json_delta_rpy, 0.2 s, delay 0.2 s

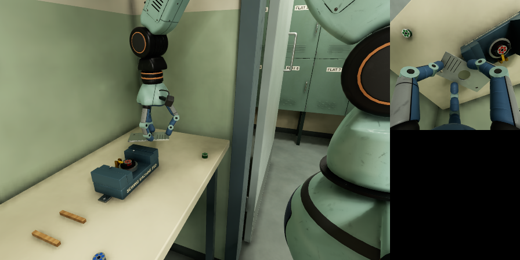R 462 33 101, 0 -1 -100, 71 71 -1, 54, tips 0 -34 146, 32 16 146, -32 17 146. Base. Camera -12 432 356, 59 -72 -38, -78 -63 -1

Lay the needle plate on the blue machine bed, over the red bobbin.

{"arm": {"position": {"x": 0.3, "y": 20.3, "z": 1.6}, "rotation": {"roll": 0.4, "pitch": 0.1, "yaw": 13.7}, "grip": 0.28}}
